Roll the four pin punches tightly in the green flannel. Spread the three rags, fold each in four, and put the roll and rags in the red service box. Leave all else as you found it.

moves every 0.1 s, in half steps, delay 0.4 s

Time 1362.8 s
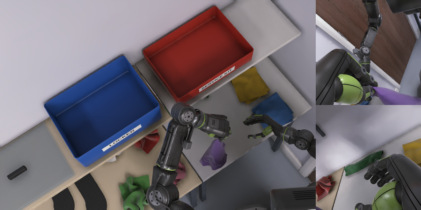C567 R553947400408534483482500598047t515516625i521578626m504578625r488578622l472580609e659935334 L521889374514599498402514513000t511459625i521453625m502450626r488453622l472451609e468879321

hold
hold
hold
hold
hold
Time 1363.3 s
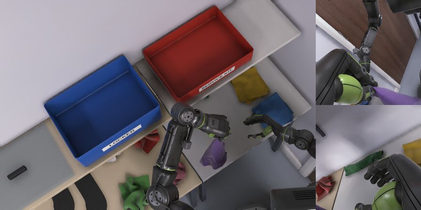C567 R553947400408534483482500598047t515516625i521578626m504578625r488578622l472580609e659935334 L520889374514599498402514513000t511459625i521453625m502450626r488453622l472451609e468879321

hold
hold
hold
hold
hold
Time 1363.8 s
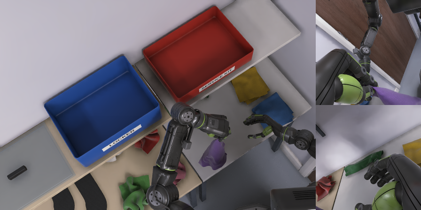C567 R553947400408534483482500598047t515516625i521578626m504578625r488578622l472580609e659935334 L520889374514599498402514513000t511459625i521453625m502450626r488453622l472451609e468879321

hold
hold
hold
hold
hold
